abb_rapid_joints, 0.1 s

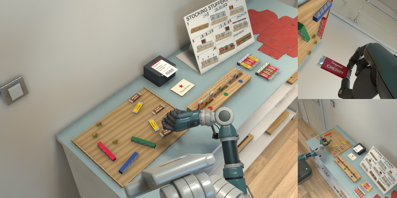R joints -4 27 50 106 99 -84 -140, 454 -413 163, 98 0 -18, 0 100 -1, 10, tips 17 29 107, 18 63 108, 7 45 65, -10 42 57, -21 41 52. Torso joints 718. Base. Camera -95 230 1149, 49 -49 -73, -72 -69 -2
MoveAbsJ [-4.1,26.7,50.1,105.8,99.4,-83.5,-140.3], vmax, fine, tool0;
g_MoveTo 9.7;
Set_thumb [17.3,29.4,106.7];
Set_index [18.4,63.4,108.1];
Set_middle [6.5,44.9,64.8];
Set_ring [-9.8,42.4,57.1];
Set_little [-21.3,40.9,52.0];
Set_torso [718.3];
Set_base [0.0,0.0,0.0];

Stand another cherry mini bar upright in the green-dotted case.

MoveAbsJ [-4.0,26.8,50.1,105.5,99.5,-83.6,-140.4], vmax, fine, tool0;
g_MoveTo 0.0;
Set_thumb [16.6,31.5,105.6];
Set_index [19.1,58.4,105.8];
Set_middle [6.5,44.9,64.9];
Set_ring [-9.9,42.5,56.9];
Set_little [-20.8,40.8,52.1];
Set_base [0.0,-12.8,0.0];
